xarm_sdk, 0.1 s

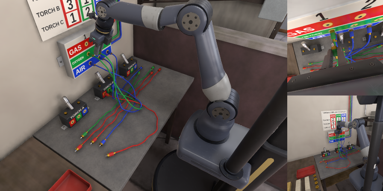R 663 50 290, 36 3 -93, 6 -100 -1, 15. Base. Camera 88 620 748, 35 -63 -69, -86 -51 3
arm.set_servo_cartesian([663.0, 49.6, 290.4, -179.6, -21.5, 3.5])
arm.set_gripper_position(115)
base.move(0.0, 0.0, 0.0)

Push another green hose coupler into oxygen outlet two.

arm.set_servo_cartesian([671.2, 0.6, 286.6, -180.3, -21.7, 1.8])
arm.set_gripper_position(0)
base.move(-0.1, 0.0, 0.0)
